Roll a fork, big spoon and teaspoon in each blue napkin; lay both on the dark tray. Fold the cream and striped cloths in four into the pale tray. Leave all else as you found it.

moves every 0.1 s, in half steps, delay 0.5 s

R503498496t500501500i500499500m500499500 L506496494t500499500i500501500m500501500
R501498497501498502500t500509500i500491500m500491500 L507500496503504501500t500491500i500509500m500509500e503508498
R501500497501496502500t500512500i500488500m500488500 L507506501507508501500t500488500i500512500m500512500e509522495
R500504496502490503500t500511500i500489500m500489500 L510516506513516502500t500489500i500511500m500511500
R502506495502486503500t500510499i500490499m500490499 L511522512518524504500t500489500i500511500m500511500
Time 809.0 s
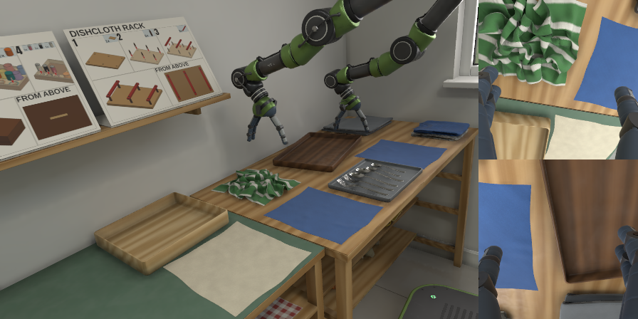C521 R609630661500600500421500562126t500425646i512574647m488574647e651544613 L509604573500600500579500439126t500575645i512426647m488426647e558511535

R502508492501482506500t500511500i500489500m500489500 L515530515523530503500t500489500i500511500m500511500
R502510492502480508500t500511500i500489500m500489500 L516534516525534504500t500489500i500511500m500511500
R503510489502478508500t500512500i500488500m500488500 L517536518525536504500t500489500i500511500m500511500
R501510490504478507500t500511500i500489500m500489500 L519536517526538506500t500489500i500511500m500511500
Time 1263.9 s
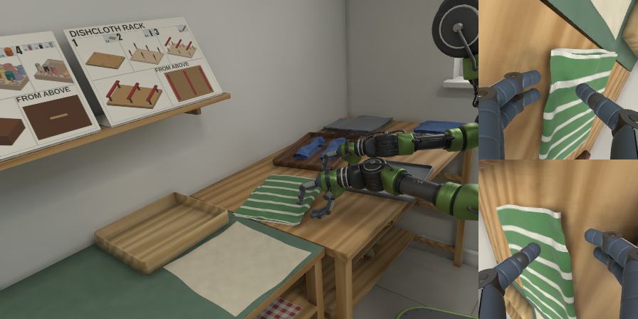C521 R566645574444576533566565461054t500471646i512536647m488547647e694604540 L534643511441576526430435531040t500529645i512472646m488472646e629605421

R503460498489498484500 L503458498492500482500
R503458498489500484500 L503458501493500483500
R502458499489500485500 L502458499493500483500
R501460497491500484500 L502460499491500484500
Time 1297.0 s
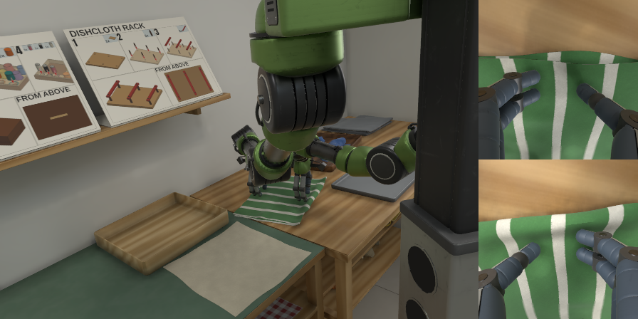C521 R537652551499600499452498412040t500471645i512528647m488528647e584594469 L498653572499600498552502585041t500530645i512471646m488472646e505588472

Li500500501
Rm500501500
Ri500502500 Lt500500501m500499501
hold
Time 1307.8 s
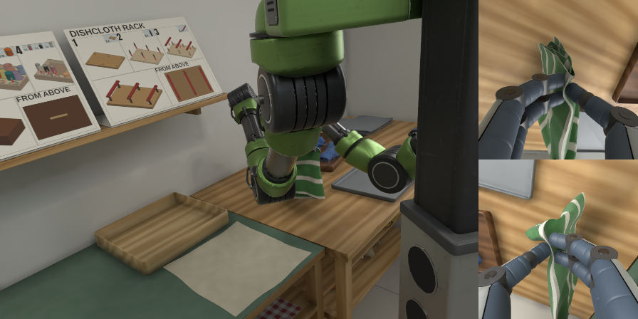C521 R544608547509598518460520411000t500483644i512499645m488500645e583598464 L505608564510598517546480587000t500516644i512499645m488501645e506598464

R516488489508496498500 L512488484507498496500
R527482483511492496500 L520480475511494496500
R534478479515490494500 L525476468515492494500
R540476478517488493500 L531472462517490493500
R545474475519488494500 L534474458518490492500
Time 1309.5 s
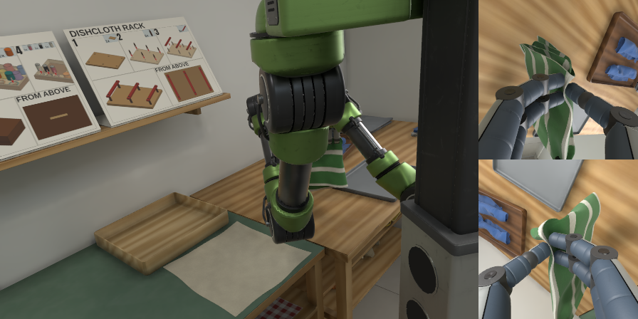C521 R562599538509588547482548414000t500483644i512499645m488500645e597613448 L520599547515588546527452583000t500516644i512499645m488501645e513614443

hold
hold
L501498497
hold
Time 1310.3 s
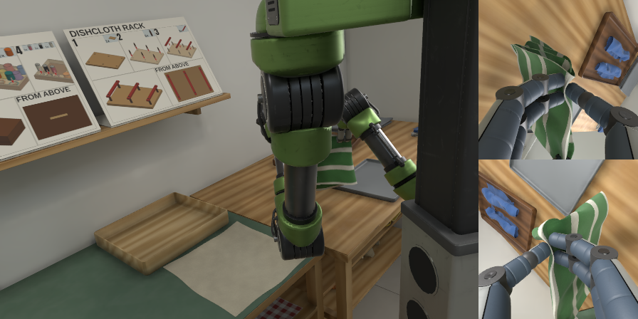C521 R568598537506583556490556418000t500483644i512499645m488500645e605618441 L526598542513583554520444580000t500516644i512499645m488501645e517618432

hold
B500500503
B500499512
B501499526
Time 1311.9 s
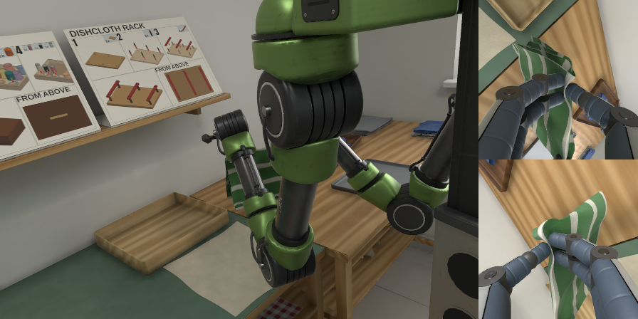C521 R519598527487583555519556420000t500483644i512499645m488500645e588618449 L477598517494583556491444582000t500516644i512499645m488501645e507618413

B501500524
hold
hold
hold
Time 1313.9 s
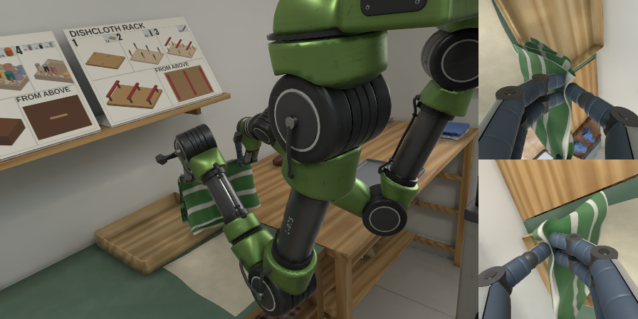C521 R487598510474583550538556427000t500483644i512499645m488500645e571618451 L449598490481583553471444578000t500516644i512499645m488501645e503618394

R494498497501498502500 L495498496501498502500
R483498498503496501500 L486498492503496501500
R469500497504494503500 L474500487504494503500
R459500496505490502500 L465500483505492502500
R450500496506488503500 L458500482506490503500
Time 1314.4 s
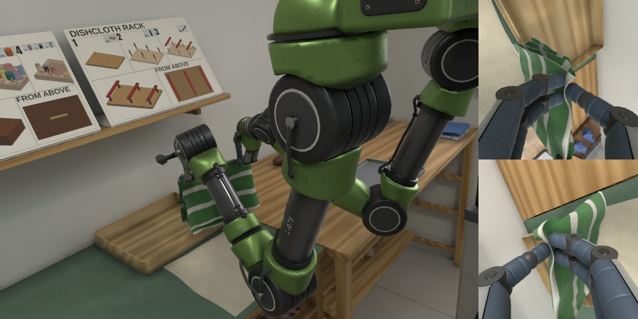C521 R487598510474583550538556427000t500483644i512499645m488500645e571618451 L449598490481583553471444578000t500516644i512499645m488501645e503618394

R443500497507488505500 L454500482507488505500
R444500502507488505500 L452500483509488504500
R443500504507488505500 L454502487509488504500
R445500508507486505500 L454500491509488504500
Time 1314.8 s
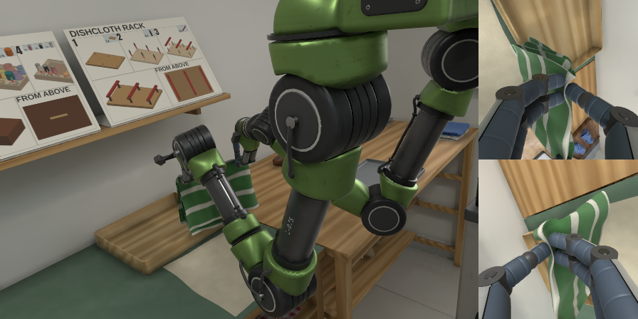C521 R485598509472582550539557428000t500483644i512499645m488500645e570618451 L447598489479582553470443577000t500516644i512499645m488501645e503619394

R446500510507486505500 L456502495507488505500
R446502514507486505500 L455502498507490505500
R447504516507488505500 L456502499507490505500
R446504519508488507500 L456504504507492505500
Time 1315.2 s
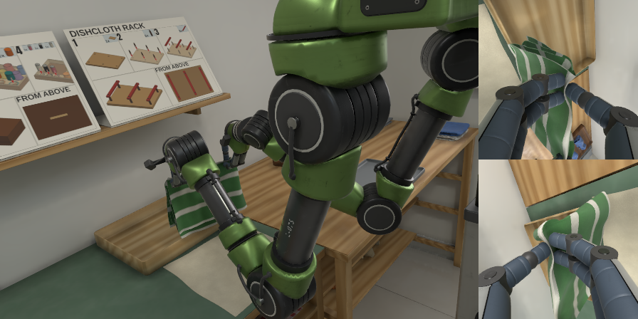C521 R476598509468580551542561432000t500483644i512499645m488500645e568617451 L440598486475580555467440572000t500516644i512499645m488501645e502619392

R444504520508488507500 L456504507507492505500
R445504521507488508500 L457506508508492507500
R446508523507490508500 L456506511510492506500
R450508526507490508500 L459508513510492506500
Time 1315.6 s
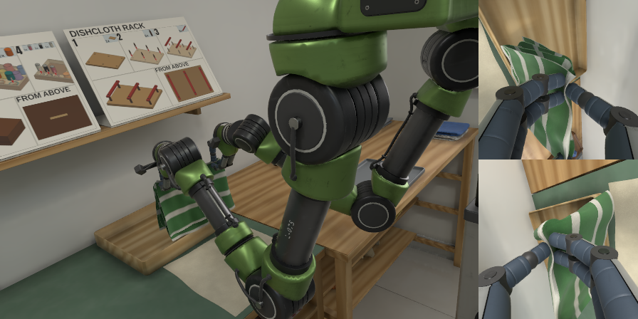C521 R466598511462577552546564438000t500483644i512499645m488500645e565615453 L432598485470577557464436568000t500516644i512499645m488501645e502619391

R452510529508490507500 L460508518509492504500
R454510533507490505500 L463510523506492503500
R455512534505492504500 L465512527505494504500
R457514533502494503500 L465514528504494503500
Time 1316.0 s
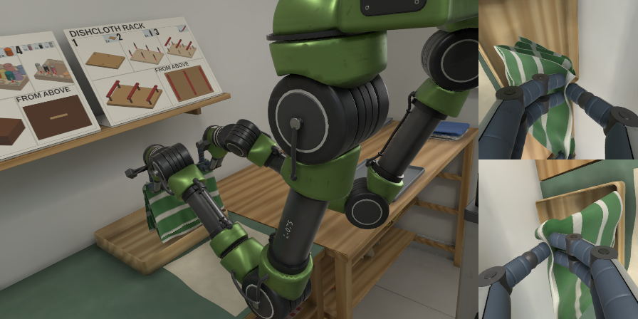C521 R457599514456573552547568444000t500483644i512499645m488500645e562613454 L424599486465573558463432563000t500516644i512499645m488501645e500619391

R459520534502494503500 L465518528502496503500
R459520534 L464520529504496503500
R458522535504494503500 L462520530504496503500
R458518535 L463520532504494503500
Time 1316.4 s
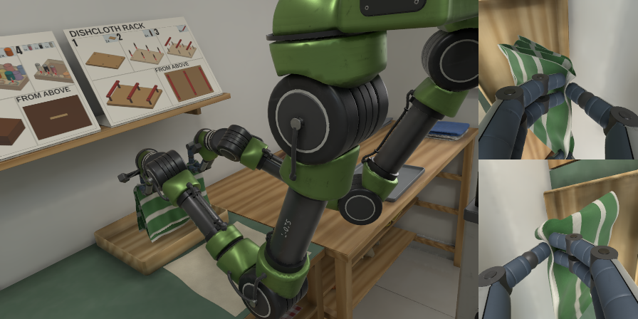C521 R448601518451570552548572449000t500483644i512499645m488500645e559612456 L417601489461570560461428558000t500516644i512499645m488501645e499618392

R459518537502496503500 L461518533
R459514537 L462516535501496502500
R460514539501498502500 L460514536
R458510540 L459510537
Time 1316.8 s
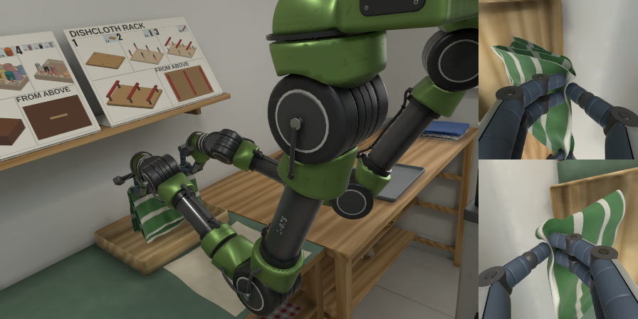C521 R441604524448568552548573452000t500483644i512499645m488500645e555609459 L411604493458568560461427556000t500516644i512499645m488501645e496616395

R458510540 L459510537
R458508540 L458508540
R461508540 L459508541
R461506540 L459504541
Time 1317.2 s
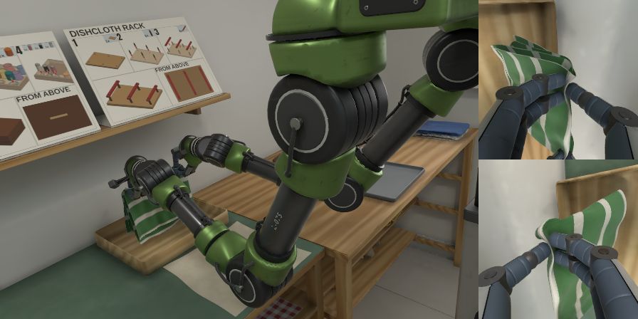C521 R433607530447567551548574453000t500483644i512499645m488500645e550605463 L404607499456567560460426554000t500516644i512499645m488501645e492614398

R461504540 L458504540
R461500538 L460502539
R463500537 L462500535
R469498531 L470498528
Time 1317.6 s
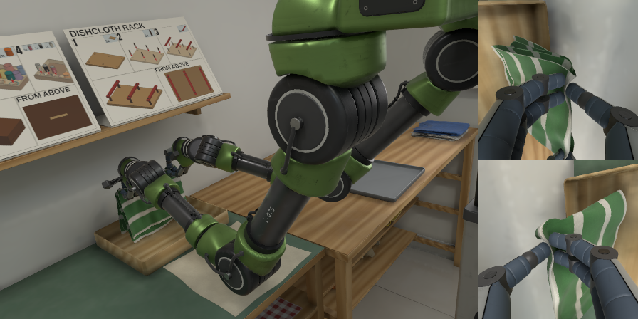C521 R426610536446567551549574454000t500483644i512499645m488500645e544599467 L397610505456567560460426554000t500516644i512499645m488501645e487610403

R478498522 L478496522
R489496513 L487498514
hold
hold
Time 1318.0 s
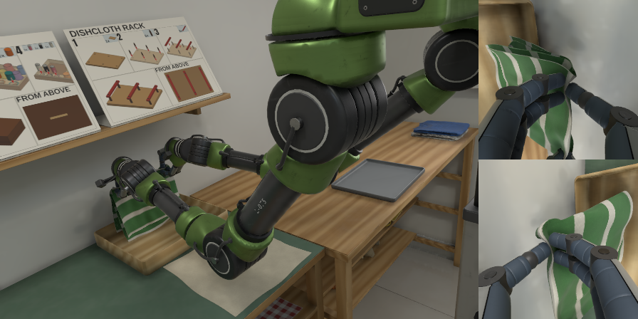C521 R419611543446567551549574454000t500483644i512499645m488500645e537590471 L390611512456567560460426554000t500516644i512499645m488501645e482604409

hold
hold
hold
hold
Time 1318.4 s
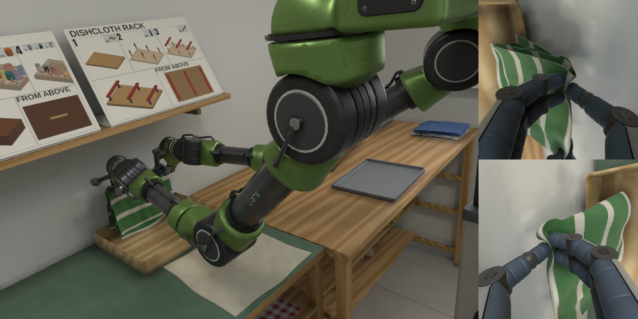C521 R414611547446567551549574454000t500483644i512499645m488500645e532582474 L385611516456567560460426554000t500516644i512499645m488501645e478600412

R505496497
R507496496
hold
R507496496
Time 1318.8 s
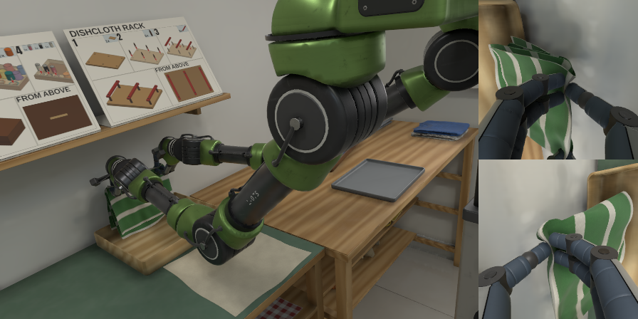C521 R414611547446567551549574454000t500483644i512499645m488500645e531581475 L384611516456567560460426554000t500516644i512499645m488501645e477599413

hold
hold
hold
R510496494 L509496495
R515496489 L515498489
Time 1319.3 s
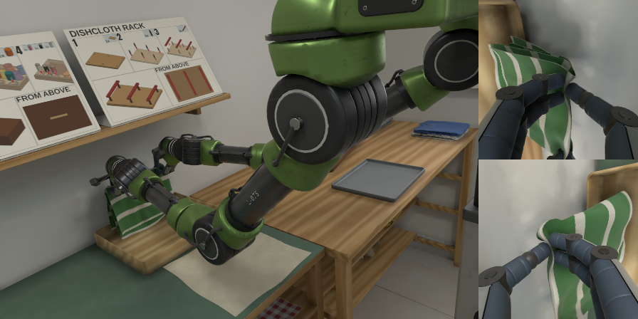C521 R414611547446567551549574454000t500483644i512499645m488500645e532581475 L384611516456567560460426554000t500516644i512499645m488501645e477599413

R522496483 L521498484499500498500
R529498479497500499500 L527500478
R534502474496500497500 L531504474496500497500
R535506472495500496500 L532506471495500496500
R534510470495500496500 L532512471494500497500
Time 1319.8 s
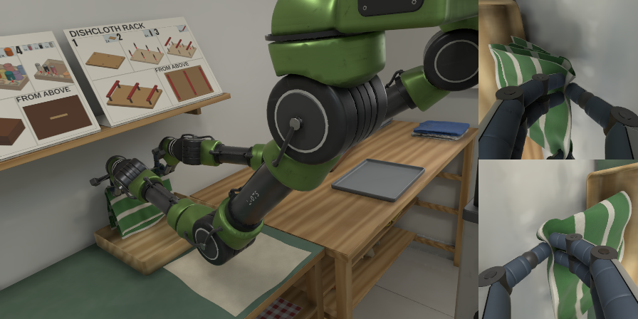C521 R414611547446567551549574454000t500483644i512499645m488500645e532582474 L385611516456567560460426554000t500516644i512499645m488501645e477600413

R532514471495500496500 L532514471494500497500
R532518471494500494500 L530520472493500495500
R530520472493500492500 L530520472493500495500
R528522473493500492500 L529522474492500493500
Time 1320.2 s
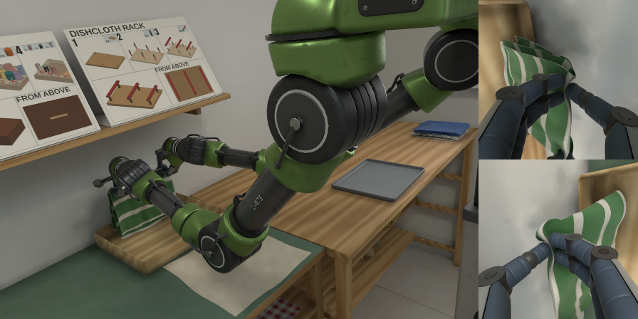C521 R418611543447568550549573453000t500483644i512499645m488500645e535587472 L388612512456568559459427555000t500516644i512499645m488501645e480603410

R528526475493500492500 L528524475493500495500
R526526476493500492500 L528526475492500493500
R526528476491500491500 L526528476492500493500
R526528476491500491500 L524528477489500492500
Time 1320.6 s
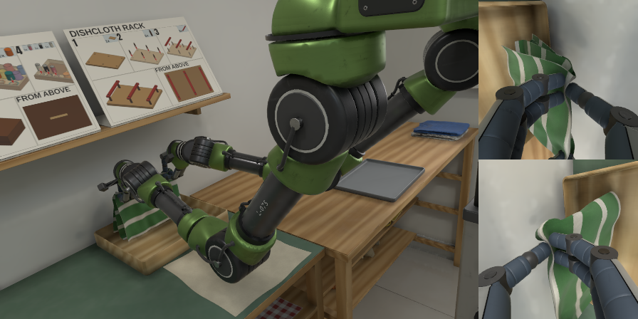C521 R423614539449571548551570451000t500483644i512499645m488500645e540593469 L393614508458571556458430557000t500516644i512499645m488501645e484606407

R524530477491500491500 L524530477489500492500
R524530477491500491500 L524530477489500492500
R524532477491500491500 L524530477489500492500
R525530479491500491500 L525530479489500492500
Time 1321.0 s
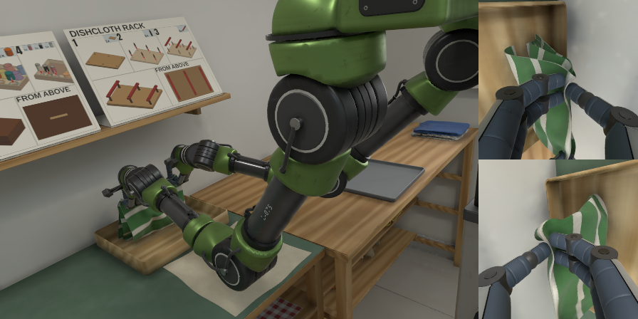C521 R427619535452575546554566448000t500483644i512499645m488500645e543597467 L397619504461575553455434560000t500516644i512499645m488501645e486609404

R523530480492500490500 L523530480490500494500
R523532480492500490500 L523530480492500493500
R523532480492500490500 L523532480492500493500
R523532480491500491500 L523532480491500491500
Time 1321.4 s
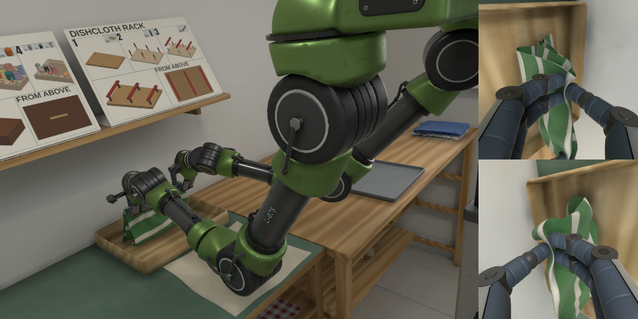C521 R430624531456579542557561445000t500483644i512499645m488500645e545600466 L401624500464580549453439564000t500516644i512499645m488501645e488611402

R523530480491500491500 L523532480490500494500
R522532478491500491500 L523530480490500494500
R523532480493498492500 L523532480490500494500
R523530480493498492500 L523530480492500493500
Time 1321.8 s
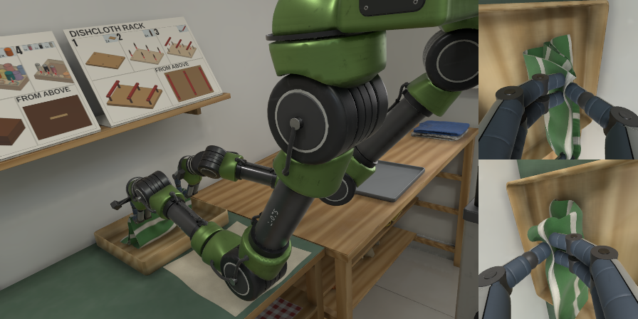C521 R434629528460583538560555442000t500483644i512499645m488500645e547602465 L404629497467583544450445567000t500516644i512499645m488501645e490612401

R522528481494500494500 L522528481492500493500
R519522485494500494500 L519522485
R516518487495500496500 L514516488495500496500
L510510492
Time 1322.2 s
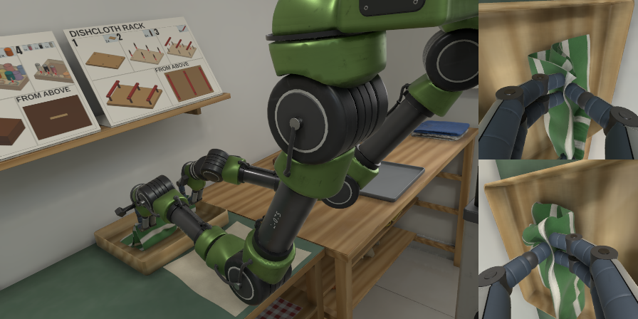C521 R437635525464587534563549440000t500483644i512499645m488500645e549603464 L408635494470587540448450570000t500516644i512499645m488501645e492614399

hold
hold
hold
hold
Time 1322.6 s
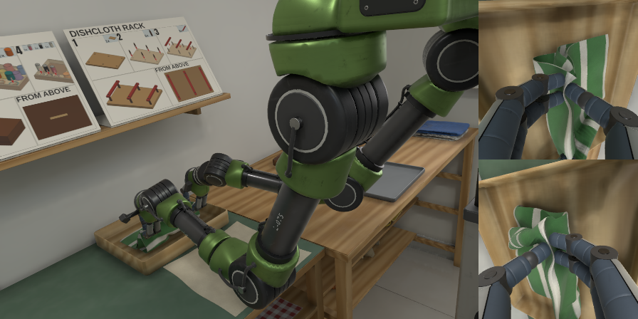C521 R441639522467589531565545439000t500483644i512499645m488500645e551605463 L411639491473589536447455572000t500516644i512499645m488501645e494615397

hold
L502498499
R500500500
L501498497
hold
R500498500
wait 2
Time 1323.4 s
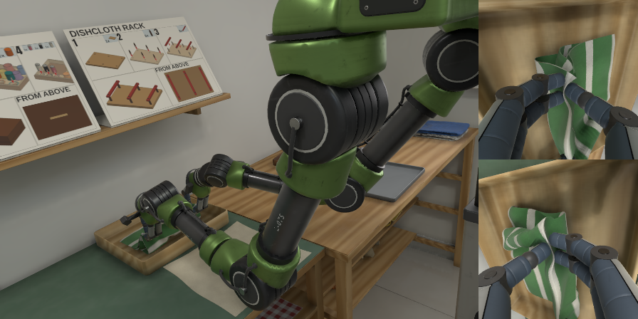C521 R441640521468590530565544438000t500483644i512499645m488500645e551606462 L412641490474590535446456572000t500516644i512499645m488501645e495615397

hold
R503500498499500498500 L503498501498500501500
R505502497495500496500 L503500498495502498500
R507504496493500492500 L505504497493502495500
R509506495491500491500 L507506496489504492500
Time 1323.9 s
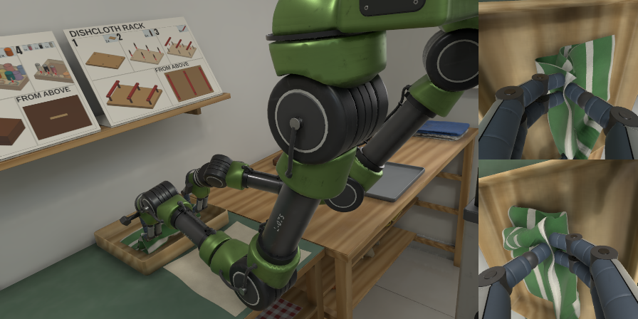C521 R441641521468590530565544438000t500483644i512499645m488500645e551605463 L412641490474590535446456572000t500516644i512499645m488501645e495615397

R509508495490500490500 L509508495488504491500
R510510494489500488500 L509508495486504492500
R510510494489500488500 L509508495486506492500
R509508495488500486500 L508508493486506492500
R506508494486500487500 L508508493485506490500
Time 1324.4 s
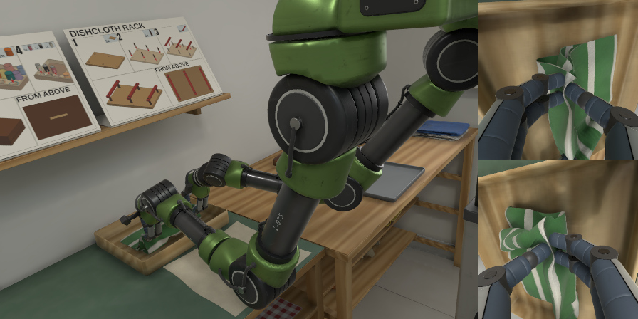C521 R441641521470591528566541437000t500483644i512499645m488500645e550605463 L412641490476591533446459574000t500516644i512499645m488501645e494615397

R507510496486500487500 L508510493483504491500
R507510496486500487500 L507510496482504489500
R507510496488500486500 L508512498482504489500
R507510496487500484500 L505512497482504489500
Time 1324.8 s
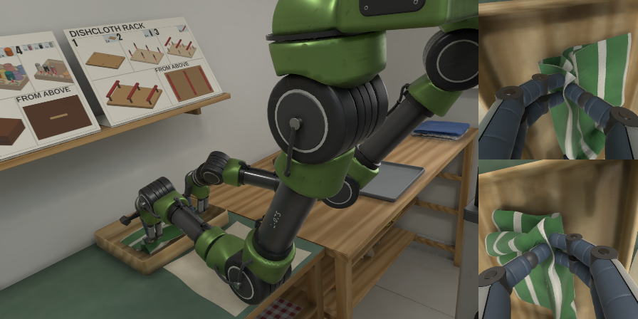C521 R443643520476594523569533435000t500483644i512499645m488500645e549603464 L413643489481594527447467578000t500516644i512499645m488501645e492614399

R506512494488500486500 L505510497483504491500
R505510497489500488500 L505508497486502492500
R505506497491500491500 L505504497490502494500
hold
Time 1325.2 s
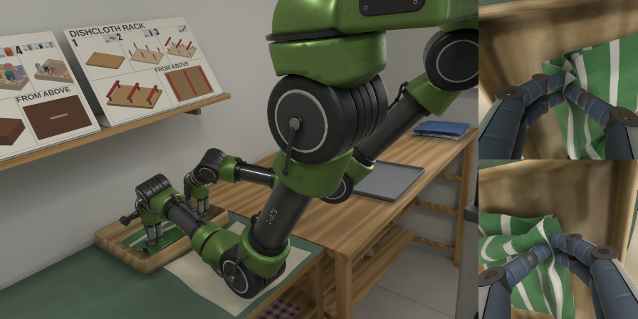C521 R443645519483597515571523433000t500483644i512499645m488500645e546601466 L414645488487597519447477582000t500516644i512499645m488501645e490612402

R503500498 L503500498
hold
hold
hold
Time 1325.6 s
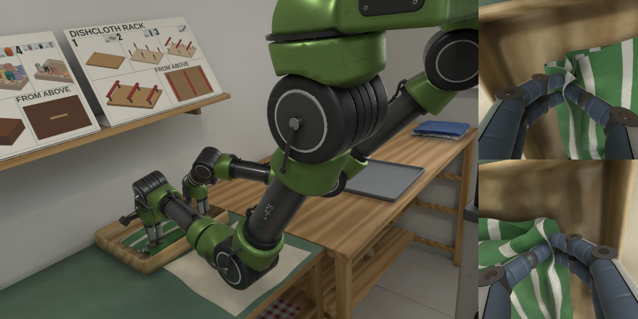C521 R444647518491599509572513432000t500483644i512499645m488500645e543597468 L415647488493599510448487584000t500516644i512499645m488501645e487609405

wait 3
Rt500516494i500491495m500489494 Lt500484494i500510495m500510495
Rt500509498i500502499m500500498 Lt500492497i500499498m500499498
Rt500500501i500515502m500513501 Lt500500501i500487501m500486501
Rt500497502i500518502m500517502 Lt500504502i500484502m500482502
Rt500494502i500518502m500517502 Li500484502m500482502
Rt500496501i500509501m500509501 Li500492501m500490501
Rm500503500 Lm500497500
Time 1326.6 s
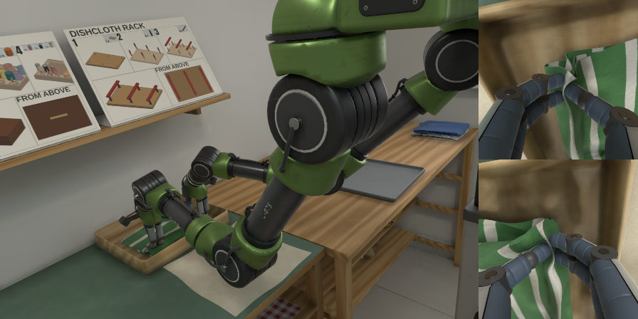C521 R444647518492599507572510432000t500484644i512499645m488501645e541596468 L415647487494599509448489585000t500516644i512499645m488501645e487609406

hold
hold
hold
R503496498 L503496498
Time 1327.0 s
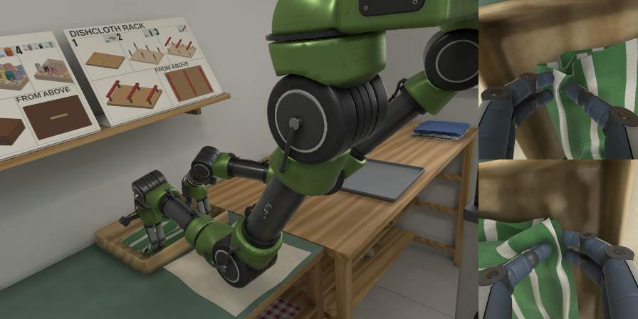C521 R444647518492599507572510432016t500482645i512515647m488515647e541596468 L415647487494599509448489585016t500518645i512485646m488485646e487609406

R506494494 L508496493
R510488490504500503500 L511490491503500501500
R516482487505500504500 L516482487505500502500
R517474486509500509500 L516472487509498504500
R517466486510500510500 L516464484513498507500
R515460489512500514500 L514460488518496511500
R510458494516500516500 L510460492518496513500
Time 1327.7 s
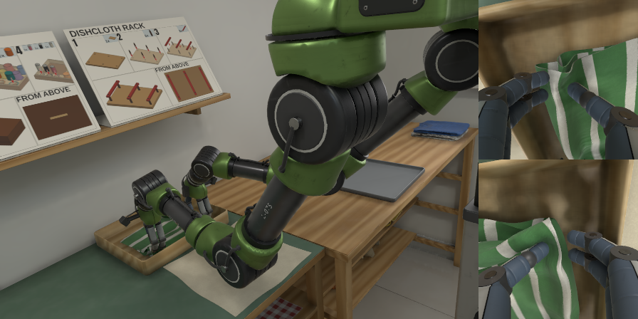C521 R445647518492599507572510432021t500481645i512518647m488519647e542596468 L415647487494599509448489585021t500519646i512482647m488482647e487609405

R505460497517500518500 L503460498521496513500
R501462502520500519500 L499460503522496515500
R494462506518500520500 L494462506522496515500
R491464509518500520500 L490464508522496515500
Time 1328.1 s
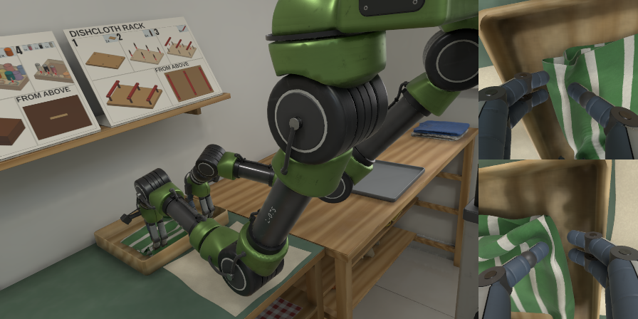C521 R447643516488599512572517432021t500481645i512518647m488519647e546600466 L417643485491599514448484584021t500519646i512482647m488482647e489611403

R490468510516500516500 L490468510518498513500
R491474509512500514500 L491474509517498509500
R493482508509500509500 L493480508511498508500
R496488505506500506500
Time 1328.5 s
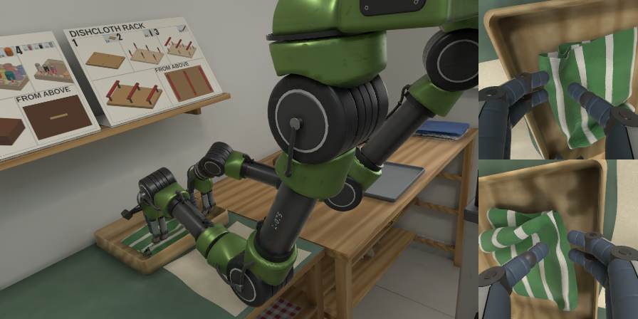C521 R447637516478595521569530435021t500481645i512518647m488519647e550605463 L417637485483595525448470580021t500519646i512482647m488482647e493614398

hold
hold
hold
R494498501502500503500 L497498504
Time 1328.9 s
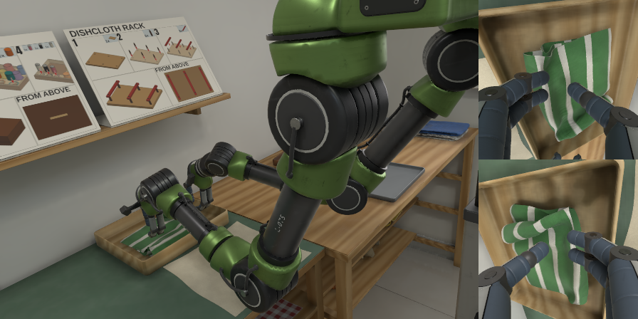C521 R445632518470591528566541437021t500481645i512518647m488519647e553607461 L415632487477591534449459575021t500519646i512482647m488482647e495616396

R484498504505500504500 L491498509499500498500
R470498508507498508500 L483498519496500497500
R458498512510498510500 L477498524495500496500
R450498514512498514500 L472500527494500497500
R444498515513498516500 L471500530494500497500
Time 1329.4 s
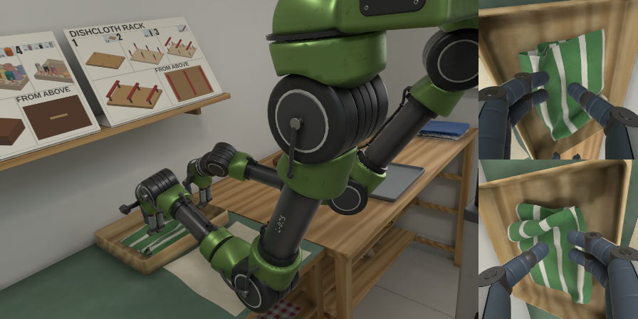C521 R444631518468590530565544438021t500481645i512518647m488519647e553607461 L415631487475590536449457574021t500519646i512482647m488482647e495616396

R440498515513496516500 L469500531494500497500
R440498515513496516500 L468500534493500495500
R440498515513496516500 L468500534493500495500
R442498514513496516500 L467500532493500495500
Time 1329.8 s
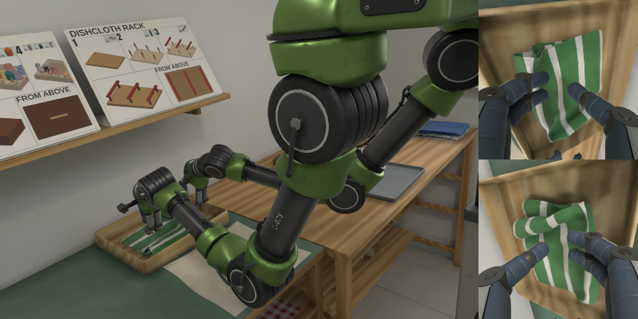C521 R440631519465588533564548440021t500481645i512518647m488519647e551606461 L412631489476591534448458575021t500519646i512482647m488482647e493614398

R443498513513496516500 L469500531494500497500
R448496513513496516500 L472498527494500497500
R456498511511498512500 L477498524
R467498507508498510500 L483498519496500497500
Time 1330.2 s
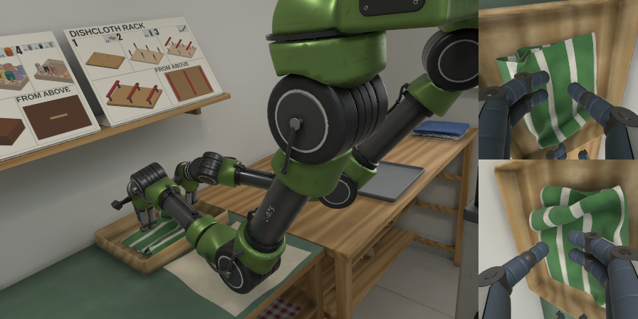C521 R430631522458582538561557445021t500481645i512518647m488519647e546602462 L407632494479593531447462576021t500519646i512482647m488482647e487610404

R480496505506498506500 L491498512
hold
hold
R504496500
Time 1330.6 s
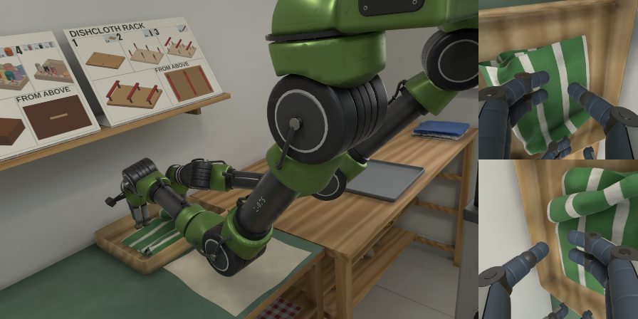C521 R420631525451576543557566450021t500481645i512518647m488519647e540596464 L402632499481594527446467578021t500519646i512482647m488482647e481604410

hold
hold
hold
hold
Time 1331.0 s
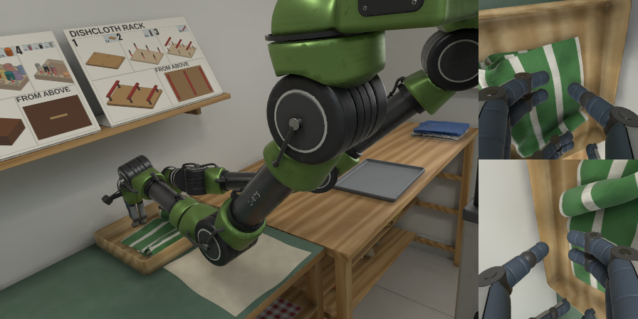C521 R415631526447572545555570453021t500481645i512518647m488519647e536592465 L399632502482595526446469578021t500519646i512482647m488482647e478600413

R506496499
hold
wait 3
R504502500 L502502499
R504514500e497514504 L502516499e497514502
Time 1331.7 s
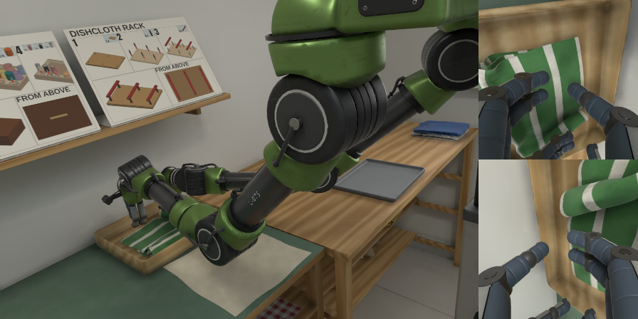C521 R415631526447572545554570454021t500481645i512518647m488519647e536592465 L399632502482595526446469578021t500519646i512482647m488482647e478600413

R504532500e497532504 L502534499e497532502
R504550500e497548502 L503552498e498550501
R504562500e497552502 L503562501e498554501
R504562500e495550503 L503562501e498554501
R504552500e497550502 L503554501e497552504
R503536498e498548501 L503536498e497546504
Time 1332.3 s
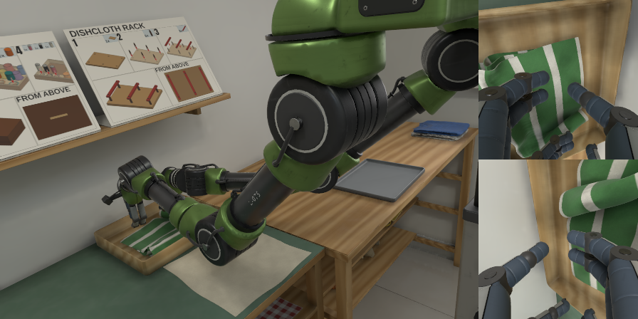C521 R415631526447572545554570453021t500481645i512518647m488519647e536592465 L399633502482595526446469578021t500519646i512482647m488482647e478600413

L503518498
R503504498
hold
hold
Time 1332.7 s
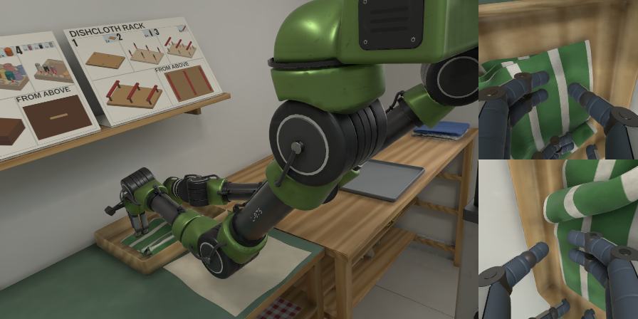C521 R415641526447572545555570454021t500481645i512518647m488519647e536600465 L399642502482595526446469578021t500519646i512482647m488482647e479609413

hold
hold
L503500501
L503504501
